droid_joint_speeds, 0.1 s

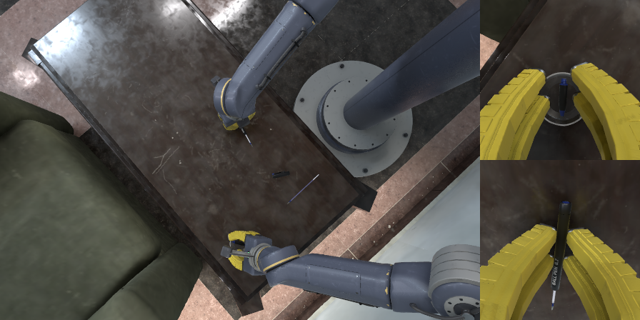R joints 25 -1 -37 48 39 -83 -47, 527 -58 21, 0 0 -100, -98 -18 0, 7. L joints 36 26 -68 44 -125 28 -16, 652 295 38, 44 -20 -88, -41 -91 0, 23. Camera 579 149 982, -2 -9 -100, -95 31 -1

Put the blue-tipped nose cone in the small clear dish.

[0.07, -0.05, -0.04, -0.30, -0.05, 0.27, -0.13, 0.99, -0.08, 0.47, -0.02, 1.00, -0.88, 0.48, 0.86, 0.80]
